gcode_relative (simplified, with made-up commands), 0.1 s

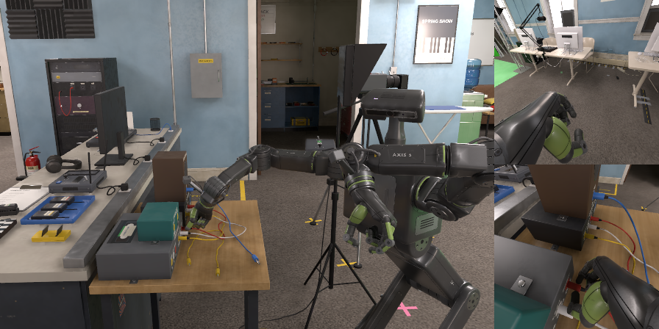R 564 -458 871, 58 -3 -82, -46 -83 -30, 7, tips 18 31 106, 18 62 108, 7 45 63, -10 43 56, -22 42 51. L 492 330 1106, 51 12 -85, 24 -97 1, 12, tips 17 -27 106, 18 -66 108, 6 -43 74, -10 -40 66, -21 -39 59. Base. Camera 1103 895 1516, -49 -83 -26, -86 51 -1

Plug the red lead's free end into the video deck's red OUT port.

T1 G91 G1 X0.0 Y0.0 Z0.0 A0.0 B0.0 C0.0 S17.9
T1 M100 (middle) 0.0 -0.8 2.2
T1 M100 (ring) 0.0 -0.4 1.6
T1 M100 (little) 0.5 -0.4 1.5
T2 G91 G1 X0.0 Y0.0 Z0.0 A0.0 B0.0 C0.0 S11.9
